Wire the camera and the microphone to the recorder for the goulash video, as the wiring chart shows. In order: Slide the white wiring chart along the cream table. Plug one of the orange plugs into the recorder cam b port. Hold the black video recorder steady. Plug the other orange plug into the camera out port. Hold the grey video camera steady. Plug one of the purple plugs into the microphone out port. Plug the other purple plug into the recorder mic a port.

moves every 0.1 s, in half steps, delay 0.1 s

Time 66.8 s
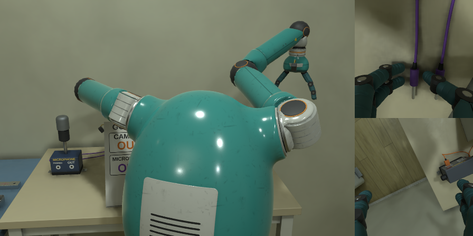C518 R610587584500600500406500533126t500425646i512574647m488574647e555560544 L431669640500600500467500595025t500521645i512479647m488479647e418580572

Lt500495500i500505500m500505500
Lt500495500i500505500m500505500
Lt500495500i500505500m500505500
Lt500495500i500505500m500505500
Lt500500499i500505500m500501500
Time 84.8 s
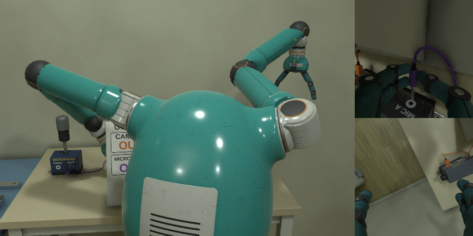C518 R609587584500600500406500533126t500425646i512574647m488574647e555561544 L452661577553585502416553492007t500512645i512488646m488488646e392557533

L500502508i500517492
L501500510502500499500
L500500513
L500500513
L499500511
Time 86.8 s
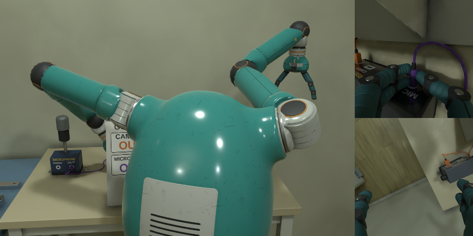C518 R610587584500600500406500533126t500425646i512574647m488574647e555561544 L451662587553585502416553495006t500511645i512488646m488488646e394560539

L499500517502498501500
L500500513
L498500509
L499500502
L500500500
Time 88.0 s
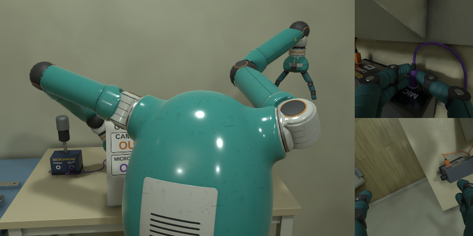C518 R610587584500600500406500533126t500425646i512574647m488574647e555561544 L451661586553585504415553495006t500511645i512489646m488488646e393559538

hold
Lt500483491i500513494m500513494
Lt500497499i500502499m500502499
Lt500501500i500499500m500499500
Lt500502500i500498500m500498500
Lt500503500i500497500m500497500
Lt500506500i500494500m500494500
Lt500513500i500489500m500488500
Lt500511500m500491500
hold
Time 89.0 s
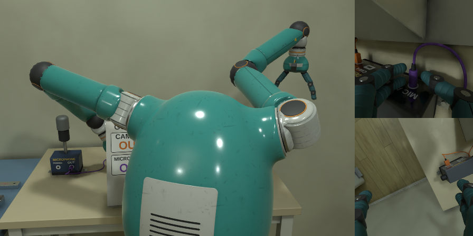C518 R610587584500600500406500533126t500425646i512574647m488574647e555561544 L451662586553585504415553495027t500522645i512479647m488478646e393559538

hold
L497496497
L491484490
L483470484
L472456483
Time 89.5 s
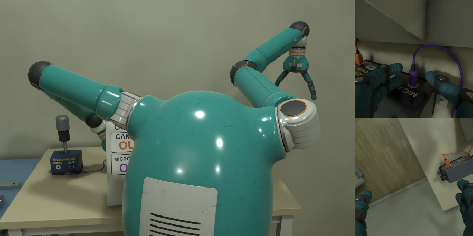C518 R610587584500600500406500533126t500425646i512574647m488574647e555561544 L450659585553585504415553495035t500527645i512475647m488475646e393558536

L459442483
L446430487498500501500
L440422488
L438418489499500504500
L442416488497500511500
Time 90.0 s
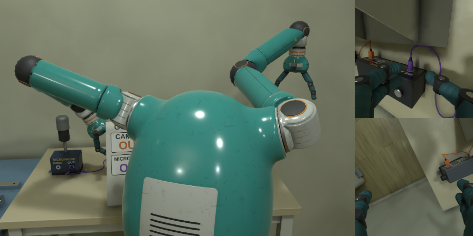C518 R609587584500600500406500533126t500425646i512574647m488574647e555561544 L437641581552585504415552495035t500527645i512475647m488475646e391552519

L450414487496500522500
L459414489496498530500
L465418487498498534500
L467424489497500532500e508484477
L472436491495500526500
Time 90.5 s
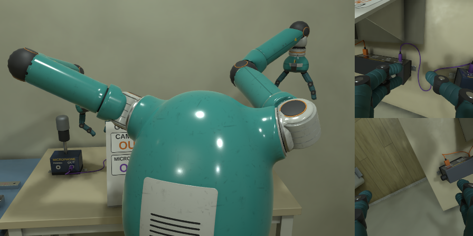C518 R610587584500600500406500533126t500425646i512574647m488574647e555561544 L424618577530595502405530493035t500527645i512475647m488475646e393545505

L477448494496498522500
L484462494499498517500
L491474497499500511500
L496488499
hold
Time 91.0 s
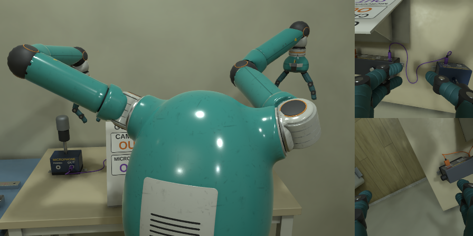C518 R610587584500600500406500533126t500425646i512574647m488574647e555560544 L419607576514599501401514492035t500527645i512475647m488475646e394542502

L500500500
hold
hold
hold
hold
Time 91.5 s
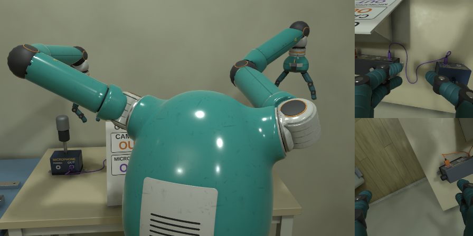C518 R610587584500600500406500533126t500425646i512574647m488574647e555560544 L419607576514599500401514492035t500527645i512475647m488475646e394542503

hold
hold
hold
hold
hold
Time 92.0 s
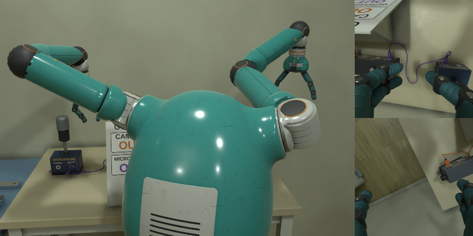C518 R609587584500600500406500533126t500425646i512574647m488574647e555560544 L419607576514599500401514492035t500527645i512475647m488475646e394542503

done
